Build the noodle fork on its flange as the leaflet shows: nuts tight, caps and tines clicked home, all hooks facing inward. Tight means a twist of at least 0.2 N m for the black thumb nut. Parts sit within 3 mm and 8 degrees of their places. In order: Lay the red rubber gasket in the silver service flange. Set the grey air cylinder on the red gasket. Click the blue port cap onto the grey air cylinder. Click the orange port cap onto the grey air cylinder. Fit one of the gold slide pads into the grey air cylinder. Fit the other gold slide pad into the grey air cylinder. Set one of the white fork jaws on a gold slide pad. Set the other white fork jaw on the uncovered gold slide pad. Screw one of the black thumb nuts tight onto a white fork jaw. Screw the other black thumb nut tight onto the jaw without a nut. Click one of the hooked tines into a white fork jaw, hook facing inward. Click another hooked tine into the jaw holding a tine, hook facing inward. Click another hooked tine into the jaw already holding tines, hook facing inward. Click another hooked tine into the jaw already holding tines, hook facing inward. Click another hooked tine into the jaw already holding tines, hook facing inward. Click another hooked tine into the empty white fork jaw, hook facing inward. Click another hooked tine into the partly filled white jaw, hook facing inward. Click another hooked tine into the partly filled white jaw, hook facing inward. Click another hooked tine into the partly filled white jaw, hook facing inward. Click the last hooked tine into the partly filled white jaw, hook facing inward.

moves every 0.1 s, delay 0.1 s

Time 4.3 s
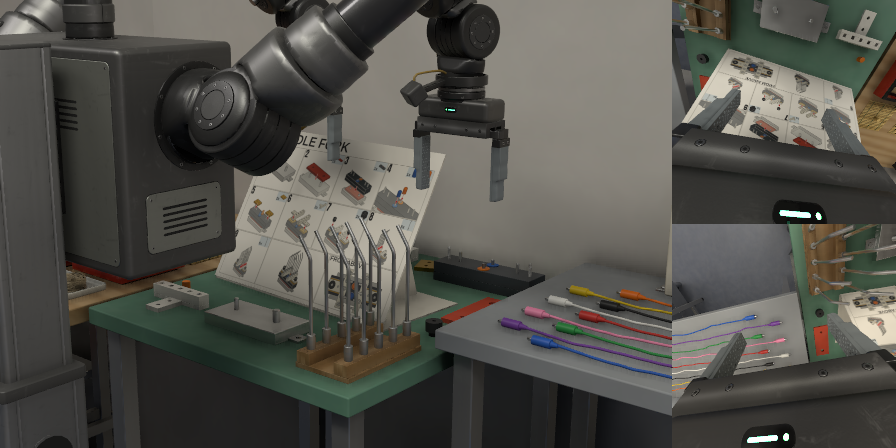C514 R540575591500600500424500565110e544482532 L486574658500600500424500565110e426475667

hold
R500498500 L500498500
R500492500e500492500 L500492500e500492500
R500484500e500484500 L500484500e500484500
R499476500e499477500 L500476500e499477500
R499471500e498475498 L499472500e498475499
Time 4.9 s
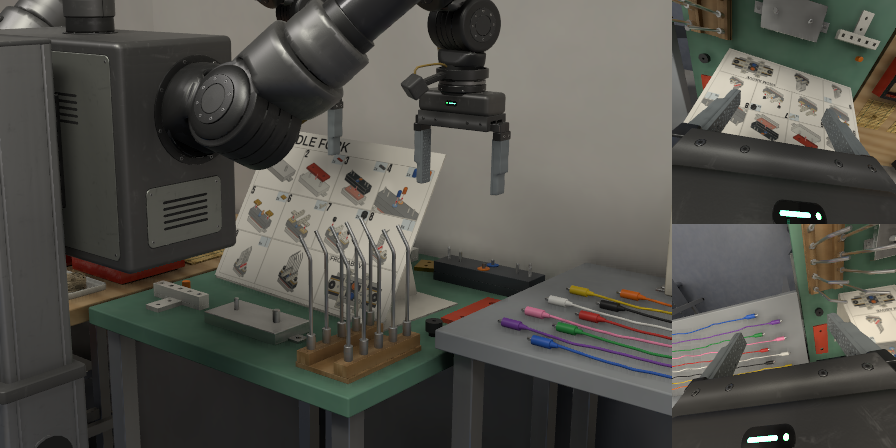C514 R540571591500600500424500565110e544476532 L486569658500600500424500565110e426470667

R500473500e498475499 L499473500e498475499
R500477500e499477500 L499476500e499477500
R500479500e500478500 L500478500e500478500
R500479500e501479500 L501479500e501478500
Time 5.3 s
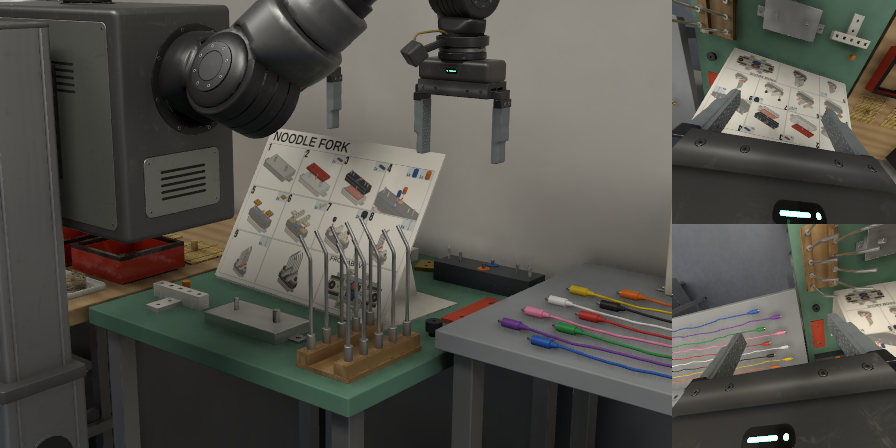C514 R540560591500600500424500565110e543466532 L485558658500600500424500565110e425460667

R500478500e501478500 L500479500e501478500
R500477500e500477500 L500478500e500478500
R499478500e500478500 L499478500e500478500
R499483500e502480501 L499482500e502480501
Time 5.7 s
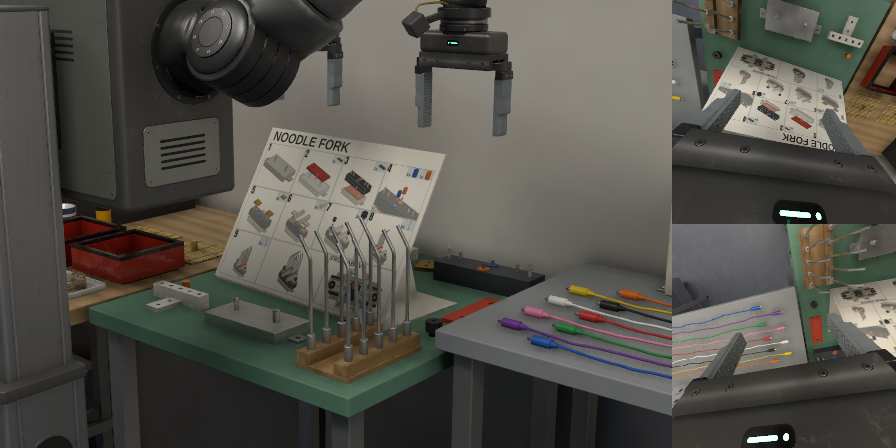C514 R540551591500600500424500565110e543457532 L486550658500600500424500565110e425451667

R500489500e503486502 L500489500e503486502
hold
hold
R500500500
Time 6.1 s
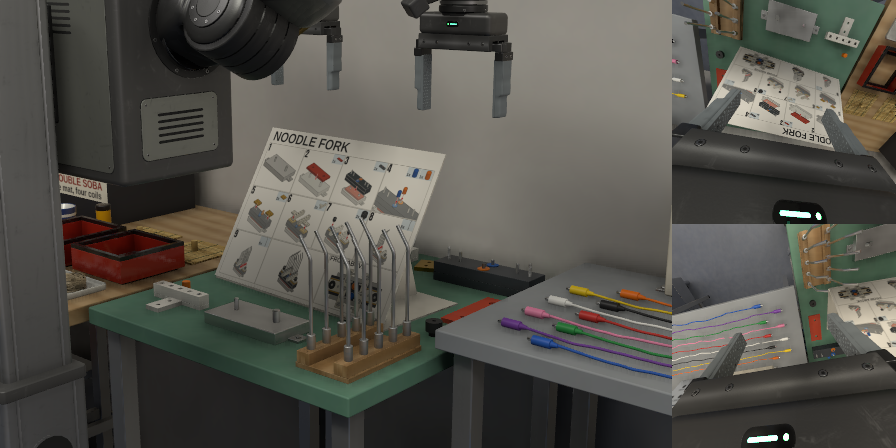C514 R540547591500600500424500565110e544454532 L486546658500600500424500565110e426447668

hold
hold
L497500504500493500500
L496500509500485500500
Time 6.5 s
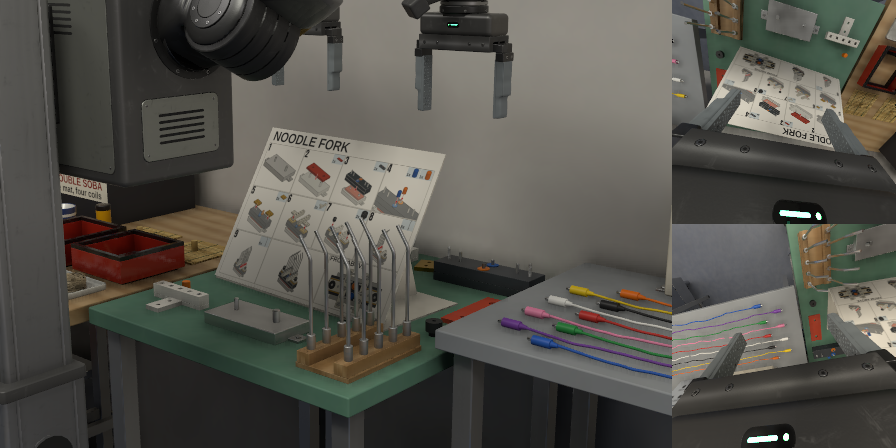C514 R540547591500600500424500565110e544454532 L486546658500600500424500565110e426447668

L495501515500475500500
L493501518500468500500
L491501521500462500500
L490501523500458500500
